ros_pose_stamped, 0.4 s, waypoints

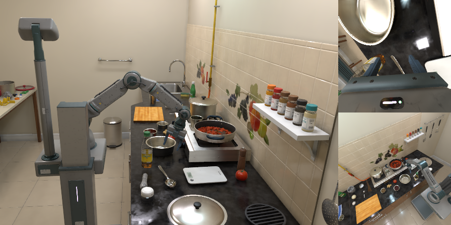R 23 -525 120, 6 30 -95, -37 -88 -30, 77. Base. Camera -1566 -272 861, 94 -14 -31, -14 -99 3
pose: {position: {x: 0.0233, y: -0.5254, z: 0.1201}, orientation: {x: -0.969, y: 0.192, z: -0.002, w: 0.156}}
gripper: {position: 0.0768}
base: {forward: 0.0000, left: 0.0000, turn_left: 0.000}

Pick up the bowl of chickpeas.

pose: {position: {x: 0.1383, y: -0.5521, z: 0.1378}, orientation: {x: -0.922, y: 0.371, z: -0.103, w: 0.034}}
gripper: {position: 0.1100}
base: {forward: 0.0002, left: 0.0000, turn_left: 0.000}
